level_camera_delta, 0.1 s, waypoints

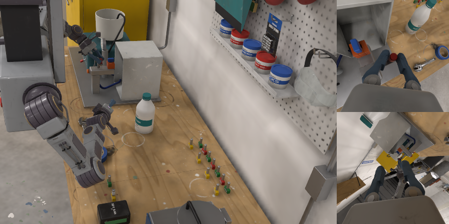R -150 956 1410, 17 17 97, -55 84 -5, 36. L -244 932 1785, 73 64 -23, -29 0 -96, 15. Camera 1176, 6 56 83, 99 -11 0

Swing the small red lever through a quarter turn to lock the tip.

R500500500499500500500 L513500507500499501495
